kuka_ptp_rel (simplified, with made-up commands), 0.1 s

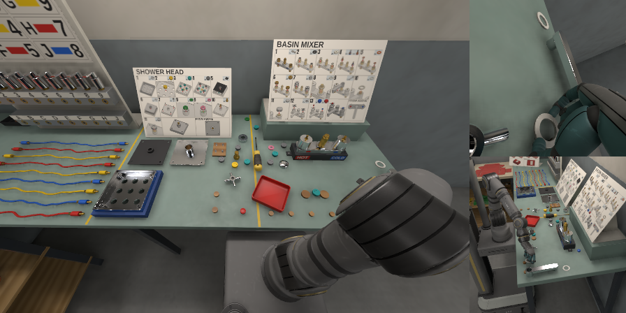R joints 82 -1 23 129 -40 21 34, 227 -364 800, -21 -10 -97, 43 -90 0, 20, tips 13 16 91, 14 60 91, 5 37 55. Torso joints 363. Base. Head 0 50. Camera 16 158 1331, 64 0 -77, 0 -100 0

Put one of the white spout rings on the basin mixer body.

PTP_REL {A1 -0.19, A2 -0.48, A3 -0.18, A4 -0.39, A5 1.67, A6 0.61, A7 -1.64}
GRIP(4.7)
